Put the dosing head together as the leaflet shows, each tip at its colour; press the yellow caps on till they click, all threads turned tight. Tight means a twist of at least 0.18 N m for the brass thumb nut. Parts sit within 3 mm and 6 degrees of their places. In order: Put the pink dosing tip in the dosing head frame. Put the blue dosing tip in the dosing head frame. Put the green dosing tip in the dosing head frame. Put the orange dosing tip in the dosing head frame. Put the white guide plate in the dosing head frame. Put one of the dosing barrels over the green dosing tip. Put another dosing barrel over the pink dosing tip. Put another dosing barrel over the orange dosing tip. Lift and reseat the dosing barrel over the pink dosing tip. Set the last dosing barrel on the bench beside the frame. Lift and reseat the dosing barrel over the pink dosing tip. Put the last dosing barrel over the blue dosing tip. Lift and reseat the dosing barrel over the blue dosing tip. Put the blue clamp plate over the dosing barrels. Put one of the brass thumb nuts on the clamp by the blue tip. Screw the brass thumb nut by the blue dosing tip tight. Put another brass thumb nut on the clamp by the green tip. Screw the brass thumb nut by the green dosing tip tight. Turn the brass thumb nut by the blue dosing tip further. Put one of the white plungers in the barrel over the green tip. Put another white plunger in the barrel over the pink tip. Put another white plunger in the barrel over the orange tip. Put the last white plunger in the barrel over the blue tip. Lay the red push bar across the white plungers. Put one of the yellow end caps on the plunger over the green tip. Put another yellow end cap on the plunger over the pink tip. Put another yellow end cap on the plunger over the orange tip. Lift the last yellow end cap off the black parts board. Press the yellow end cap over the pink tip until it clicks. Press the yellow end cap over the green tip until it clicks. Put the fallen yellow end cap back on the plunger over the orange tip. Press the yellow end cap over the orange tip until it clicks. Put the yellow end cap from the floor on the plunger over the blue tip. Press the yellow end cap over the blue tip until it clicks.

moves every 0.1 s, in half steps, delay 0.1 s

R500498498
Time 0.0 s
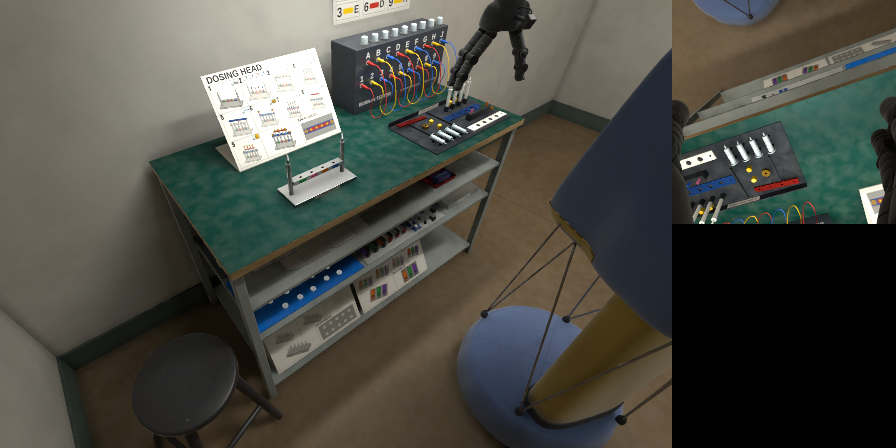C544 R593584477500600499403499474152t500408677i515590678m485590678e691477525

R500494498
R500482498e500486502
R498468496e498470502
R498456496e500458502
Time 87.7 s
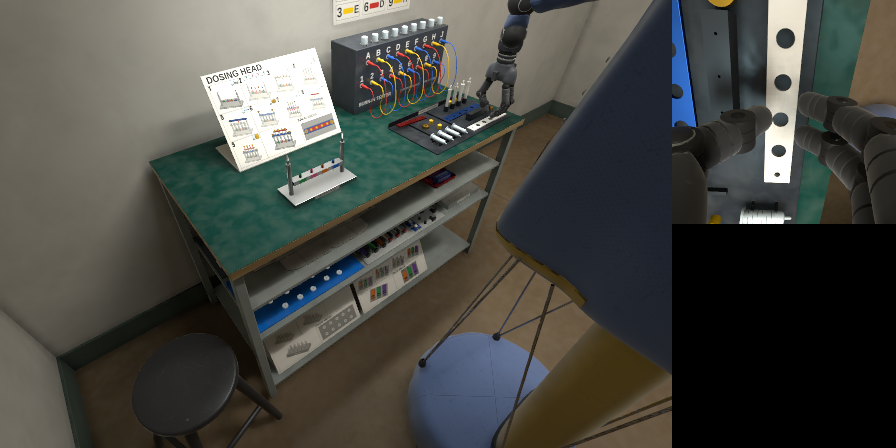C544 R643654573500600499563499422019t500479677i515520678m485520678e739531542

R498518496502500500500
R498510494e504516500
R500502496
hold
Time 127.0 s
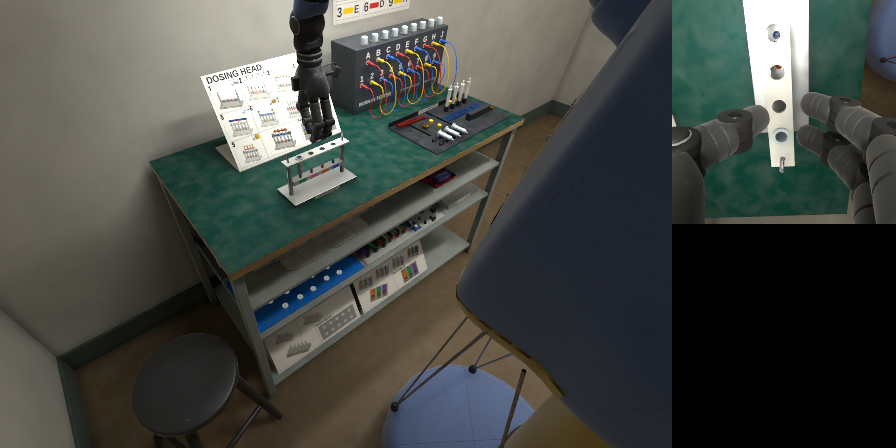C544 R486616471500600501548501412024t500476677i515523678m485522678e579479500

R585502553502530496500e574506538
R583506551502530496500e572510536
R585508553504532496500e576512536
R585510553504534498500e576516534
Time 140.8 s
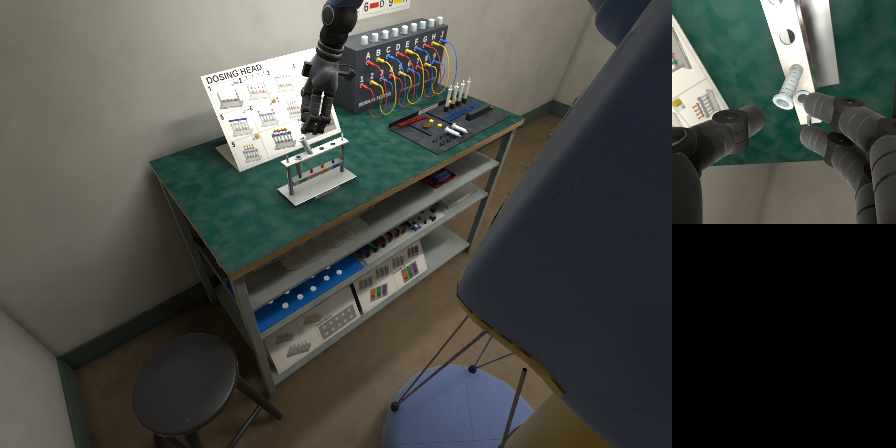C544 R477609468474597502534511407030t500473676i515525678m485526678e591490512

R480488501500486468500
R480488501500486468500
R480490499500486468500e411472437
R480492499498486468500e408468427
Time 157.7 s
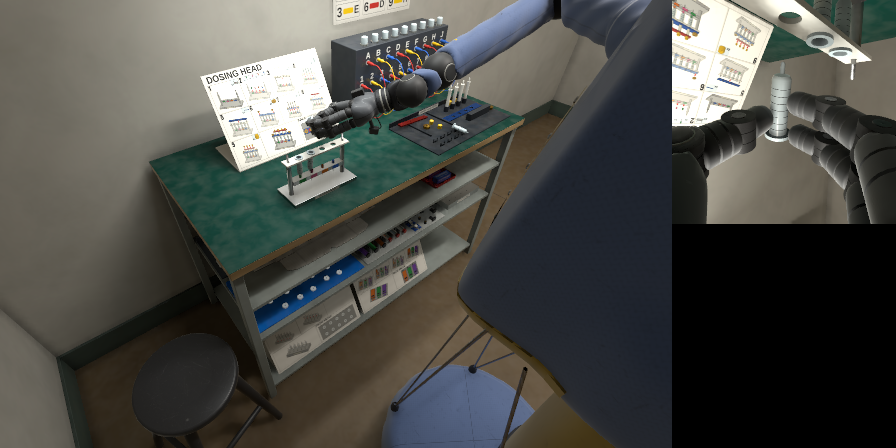C544 R483616474408537511488502401011t500479676i515512678m485515678e649552531

R506514496e514520499
hold
hold
hold
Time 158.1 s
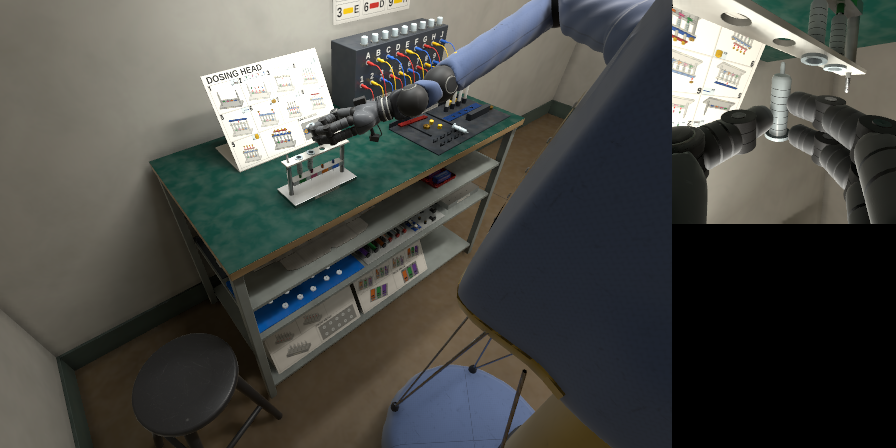C544 R484618473407536511489502401011t500479676i515512678m485515678e649554531

hold
hold
R500500498
hold
R500500498
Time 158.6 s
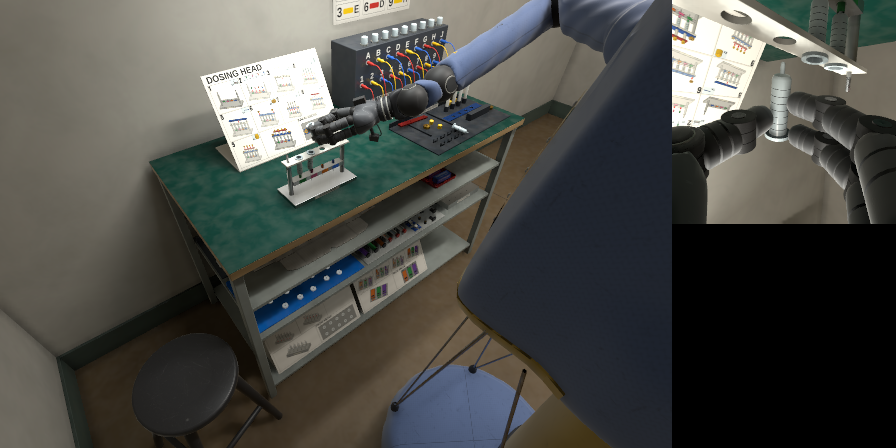C544 R484618474407536511489502401011t500479676i515512678m485515678e649554531

hold
hold
R500504498500500498500
R502510498498500496500
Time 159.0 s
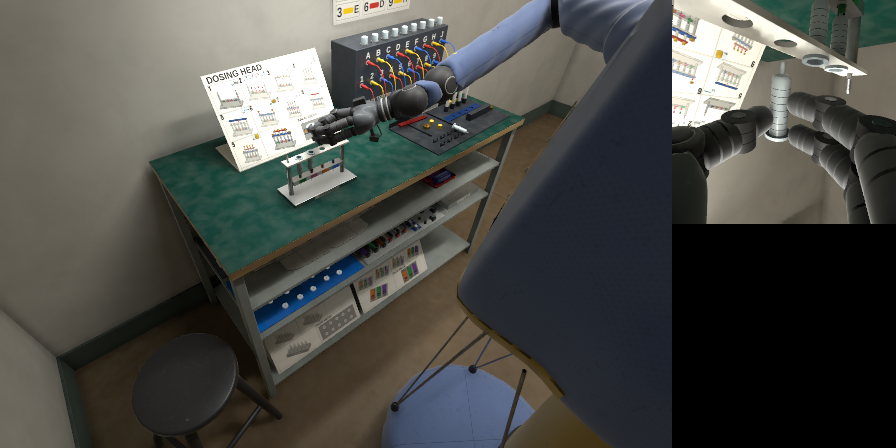C544 R484619474407536511489502401011t500479676i515512678m485515678e649554531

R506512496
R508514496
R508516496
R506516496
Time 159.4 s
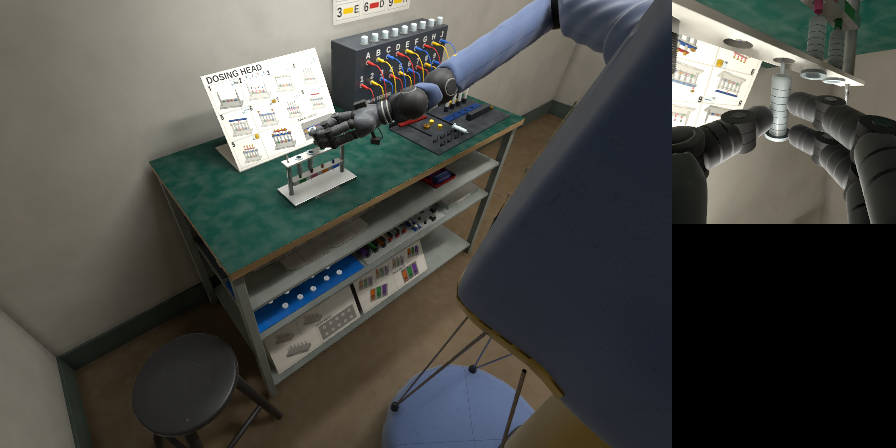C544 R485622474408537511489502401011t500479676i515512678m485515678e651556530

R504512494
R504508496
R502504496
hold
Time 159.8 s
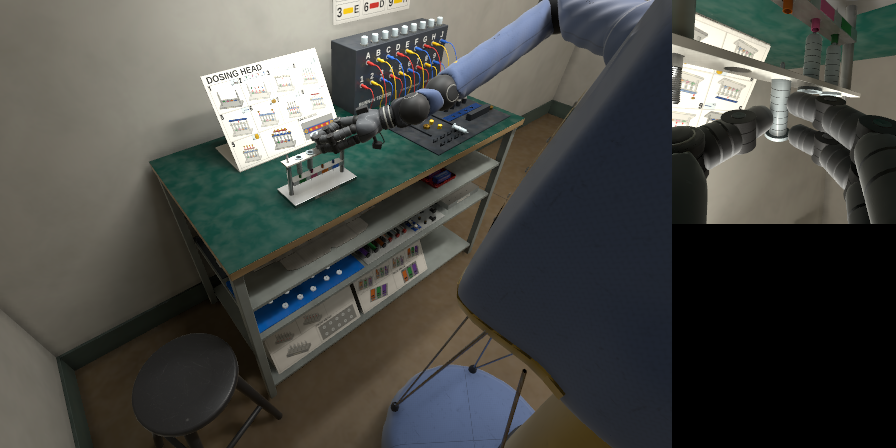C544 R486625474408537511489502401011t500479676i515512677m485515678e651559530

R500500498
hold
hold
Rt500506498i500496499m500494498
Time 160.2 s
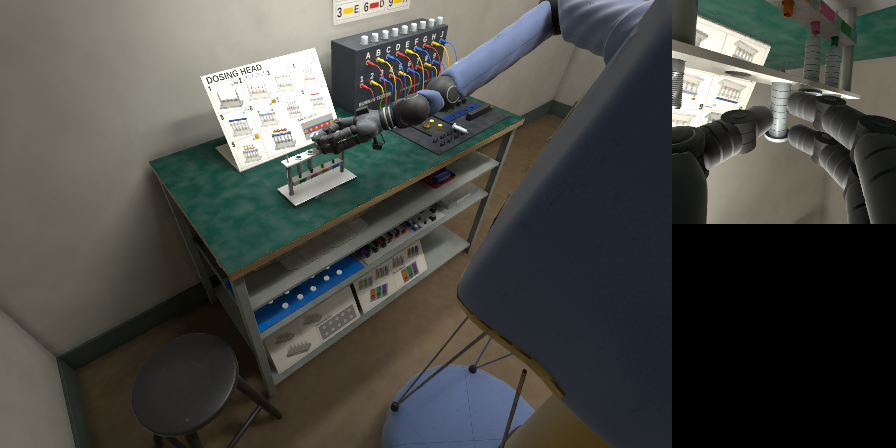C544 R487626474408537511489502401011t500479676i515512677m485515678e652559530

Rt500502499i500498499m500498499
Rt500499500i500501500m500501500
Rt500498500i500502500m500502500
Rt500497500i500503500m500503500
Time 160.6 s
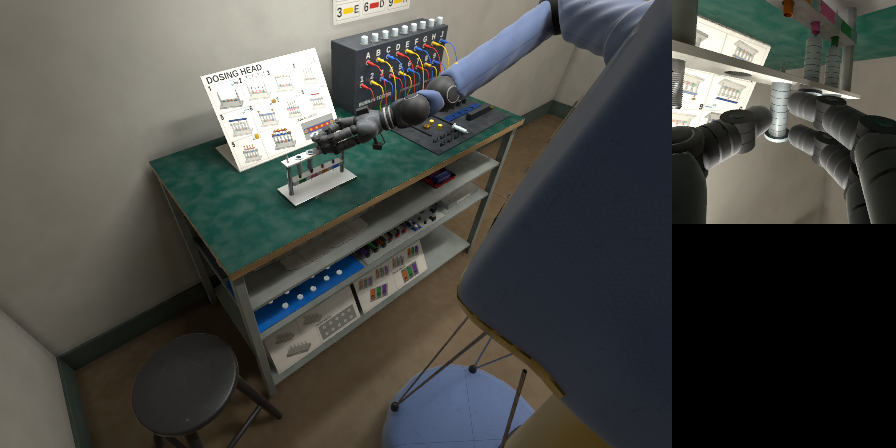C544 R487626474408537511489502401014t500478676i515513678m485516678e652559530

Rt500496500i500504500m500504500
Rt500494500i500511500m500508500
Rt500497500m500507500
Rt500499500i500508500m500506500
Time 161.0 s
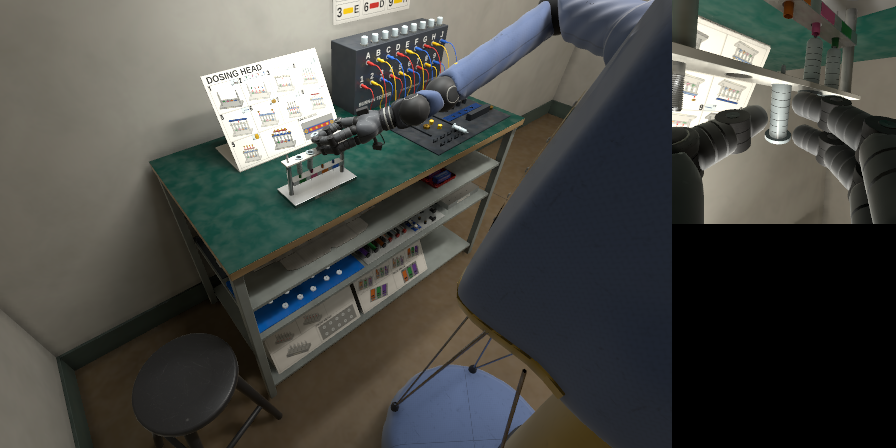C544 R487626474408537511489502401025t500473676i515520678m485521678e652559530

Rt500501500m500503500
R502496496
R518490495
R532482494e532486496
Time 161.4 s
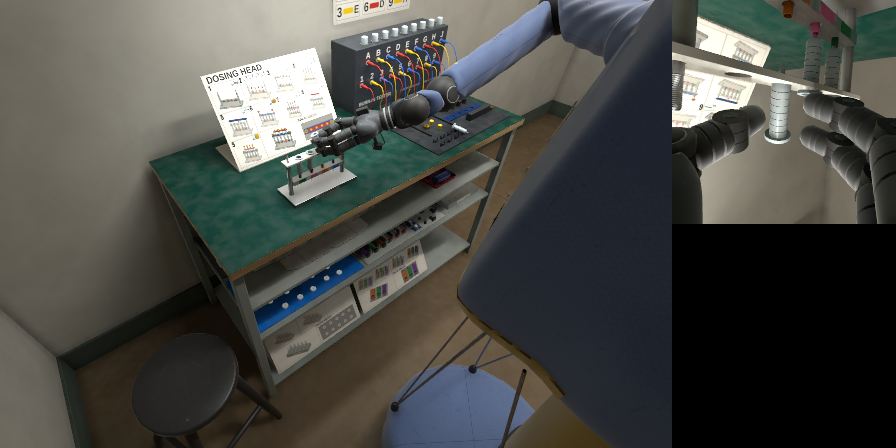C544 R487625473408537510489502401030t500473676i515525678m485525678e654559530

R528476494505498490500e518456499
R514474493507496480500
R498478498508494472500e472418504
R488480499510492466500e448418505
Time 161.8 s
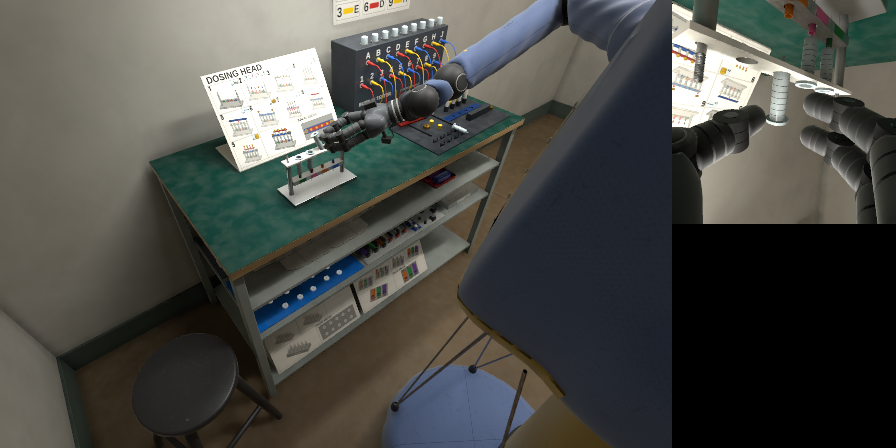C544 R492621472411545510492506400030t500473676i515525678m485526678e652546531

R486482503510492464500e436408500
R486480503508492464500e422400496
R486480503508492464500e416400489
R486482501508492464500
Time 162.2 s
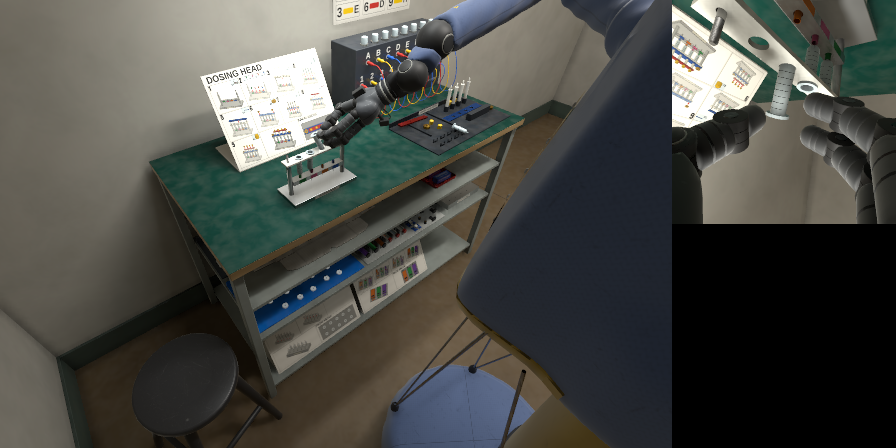C544 R490618473424564508501513401030t500473676i515525678m485526678e637527530

R486484501508490462500
R486484501508490462500
R486484501508490464500
R486484501506488464500
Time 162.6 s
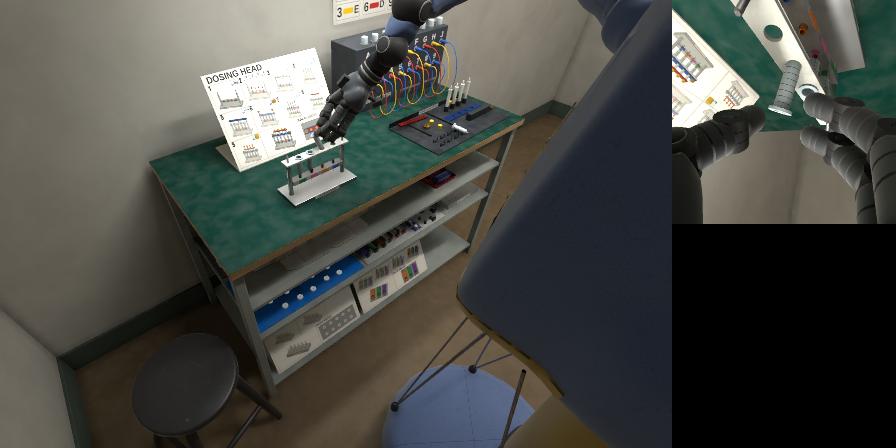C544 R487616474442581506513517402030t500473676i515525678m485526678e620510525

R486484501504488466500
R484484501504488466500e424446468
R484486499504488466500
R484486499504486466500
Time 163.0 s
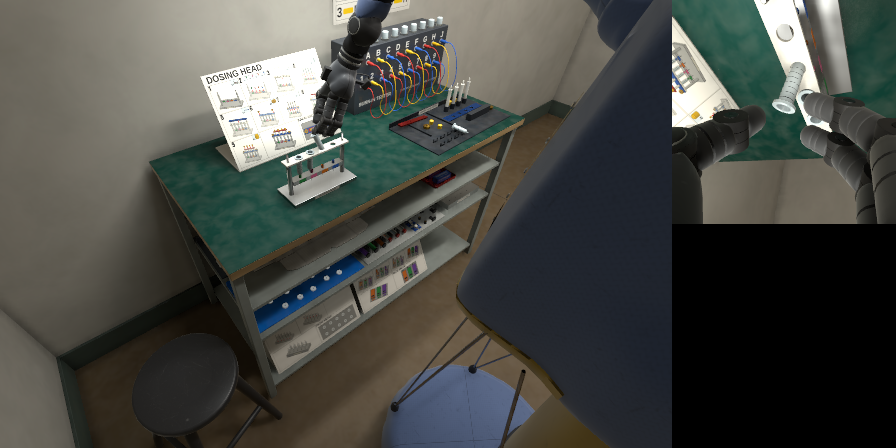C544 R485613474464593504527514405030t500473676i515525678m485526678e604498519

R484486499502486466500
R484486499500486468500
R484488499500486468500e420470456
R484488501498486468500e413458443
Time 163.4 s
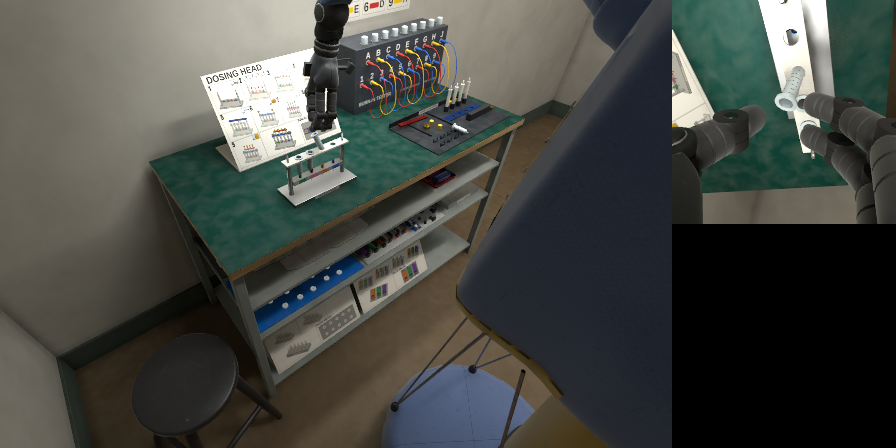C544 R482611475487599501540506409030t500473676i515525678m485526678e587491510

R484486499498486468500
R484486499498484468500
R482490501496484468500
R482490501496486468500e400478418
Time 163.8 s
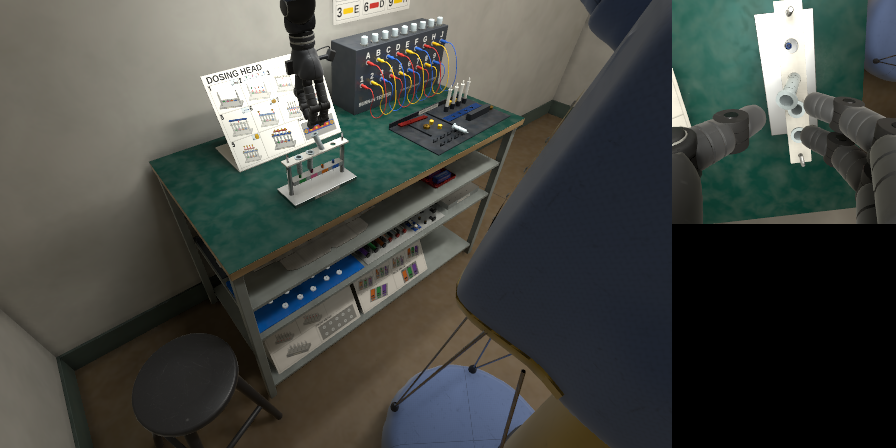C544 R479609475511599498550492414030t500473676i515525678m485526678e568485497

R480492501496486468500e391470398
R480492499496486472500e393488400
R488504497495490478500e414506423
R500516498497492484500e435512442
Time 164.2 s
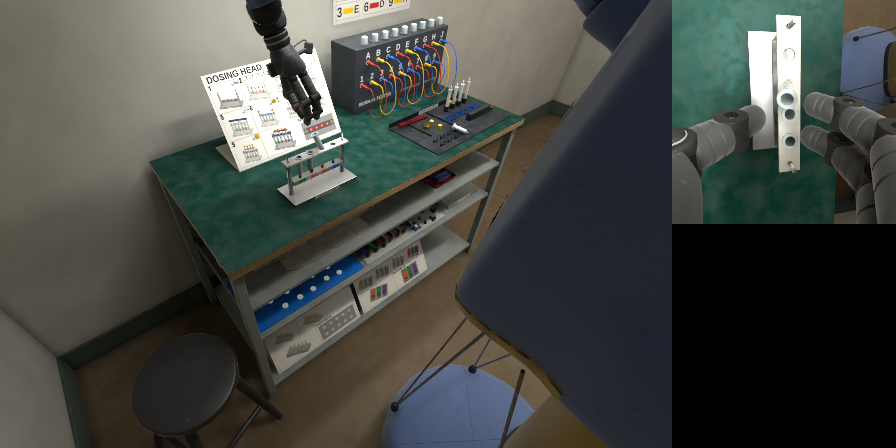C544 R475608476534594496556476420030t500473676i515525678m485526678e548481477

R504512500499496490500e462512468
Re483508487
hold
hold
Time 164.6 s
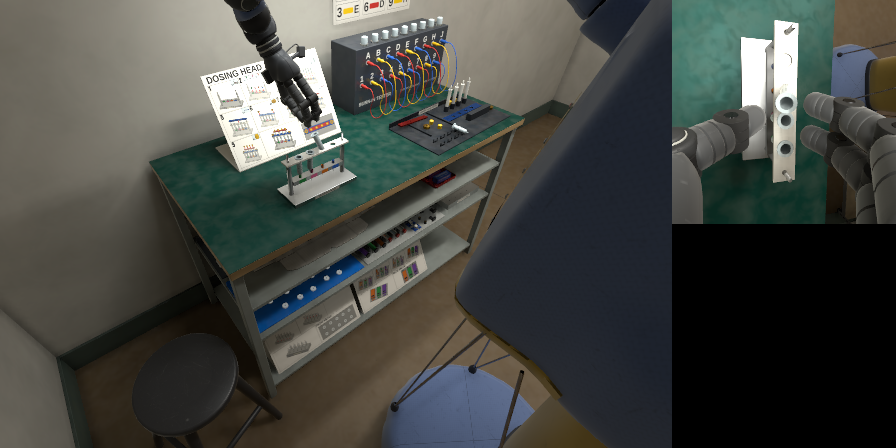C544 R476610476539592495556472422030t500473676i515525678m485526678e544481473

R500498496
hold
R504510494
R513528491502500500500
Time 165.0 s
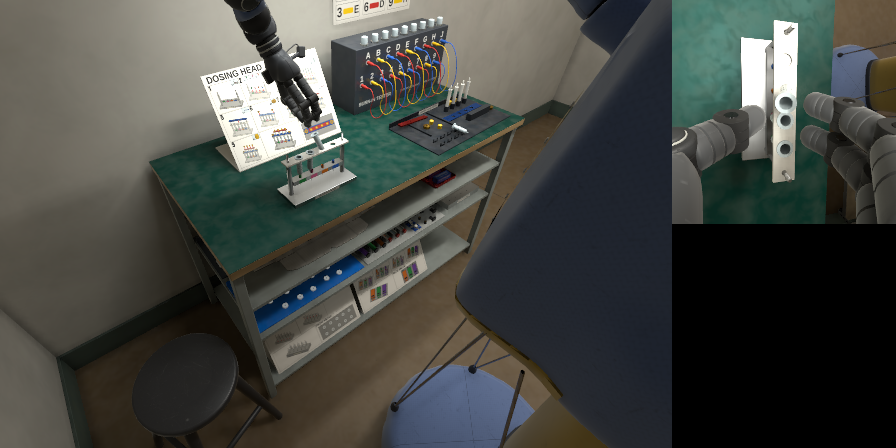C544 R476610476539592495556472422030t500473676i515525678m485526678e544482474

R517534491
R512526493
R508516494
R506510496
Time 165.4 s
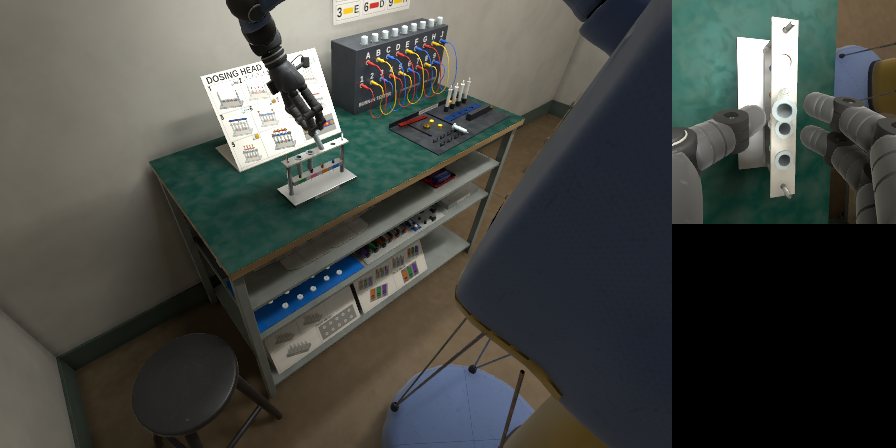C544 R479617475540592496556472422030t500473676i515525678m485526678e544485477

R504504496
hold
hold
hold
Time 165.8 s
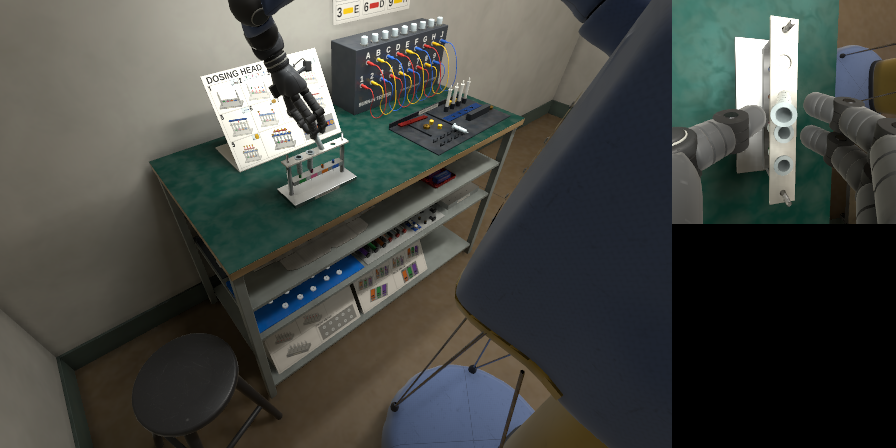C544 R479618475539592496556472422030t500473676i515525678m485526678e545485478

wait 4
Rt500504500i500496500m500495500
hold
Rt500504500i500496500
Rt500504500i500496500m500495500
Rt500504500i500496500m500495500
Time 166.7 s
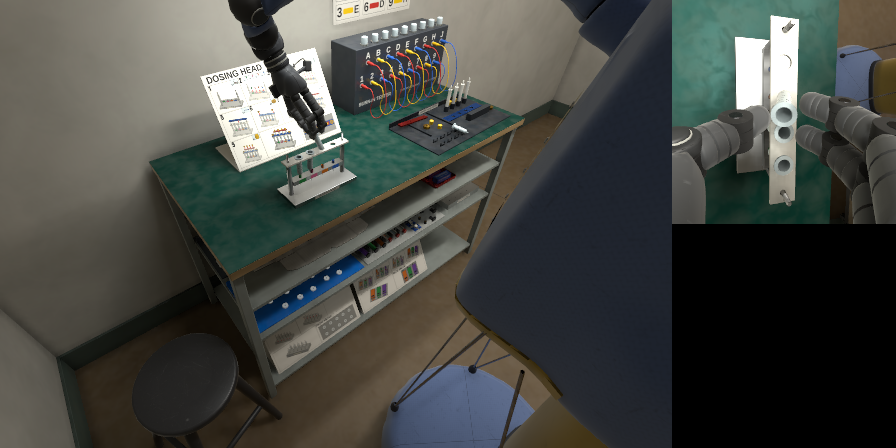C544 R479618475539592496556472422020t500478676i515521678m485520678e545485478

Rt500504500i500496500m500495500
Rt500504500i500496500m500495500
Rt500504500i500496500m500495500
Rt500504500i500496500m500495500
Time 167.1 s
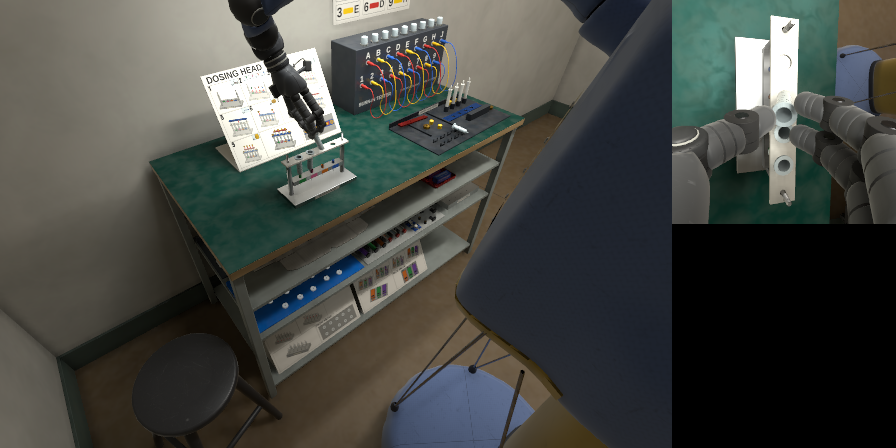C544 R479618475539592496556472422010t500483676i515516678m485514678e545485478

Rt500504500i500496500m500495500
Rt500504500i500496500m500495500
Rt500504500i500496500m500495500
Rt500504500i500495500
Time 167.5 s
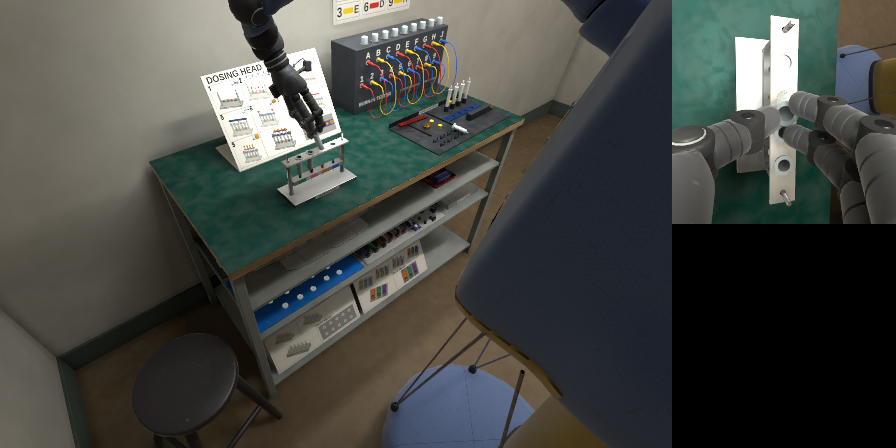C544 R479618475539592496556472422001t500487676i515512678m485509678e545485478

Rt500504500i500501500
Rt500501499i500499499m500498499
Rt500503498i500497498m500496498
R500498496500500498500m500497498
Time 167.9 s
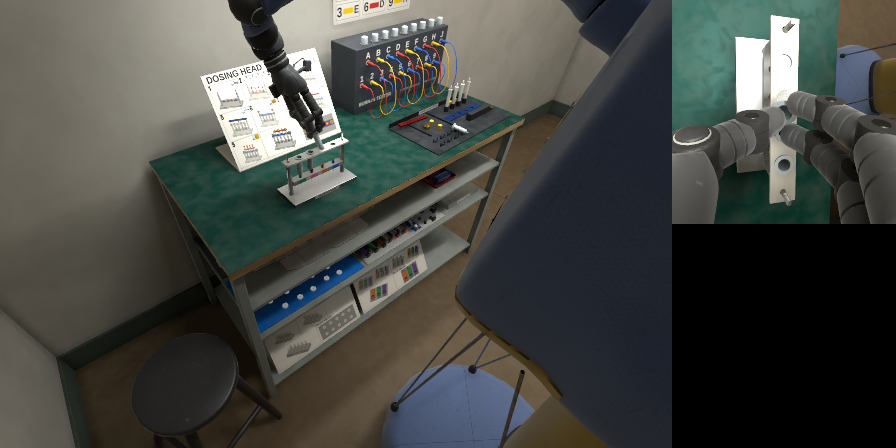C544 R479618475539592496556472422000t500489676i515511678m485507678e545485478

hold
hold
Rm500497499
hold
hold
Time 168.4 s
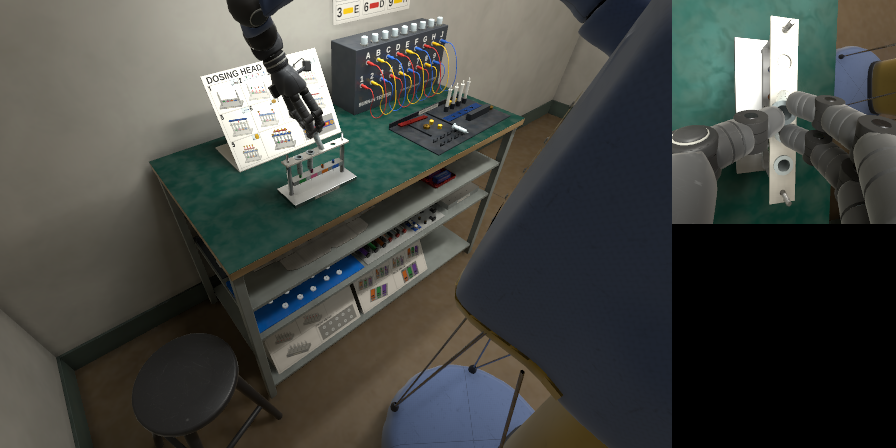C544 R479618475540591496556472422000t500489676i515511678m485507678e544485477

R504494496502500506500
R510492495501500514500
R518492495503498524500
R522492495502500530500
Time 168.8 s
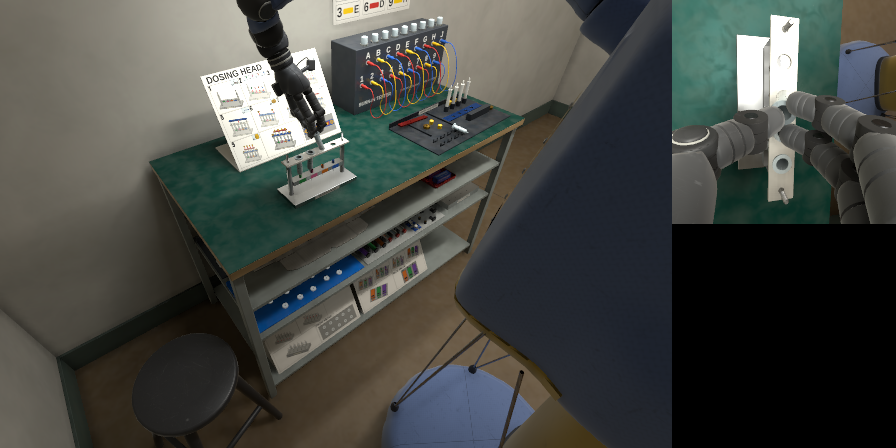C544 R481618474531595497559479422000t500489676i515511678m485507678e554483485

R524492495502500536500
R524492495504500538500t500504498
R520494493502500532500t500505498i500496498m500496498e589498553
R514496493501500522500e564502538
